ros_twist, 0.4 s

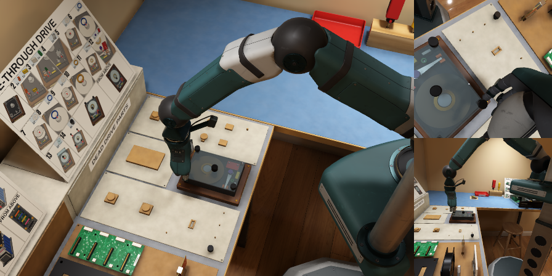R 395 421 88, 53 -28 -80, -71 37 -60, 50, tips 15 3 125, 16 93 125, 6 44 74. Base. Camera -339 606 1145, 59 -19 -79, -31 -95 0

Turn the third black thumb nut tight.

twist: {linear: {x: -0.038, y: -0.024, z: 0.000}, angular: {x: 0.00, y: 0.01, z: -2.10}}
gripper: {position: 0.047}
thumb: {thumb_x: 0.000, thumb_y: 0.000, thumb_z: 0.000}
index: {index_x: -0.001, index_y: -0.007, index_z: -0.001}
middle: {middle_x: 0.000, middle_y: 0.000, middle_z: 0.000}
cmd_vel: {linear: {x: 0.000, y: 0.000}, angular: {z: 0.000}}
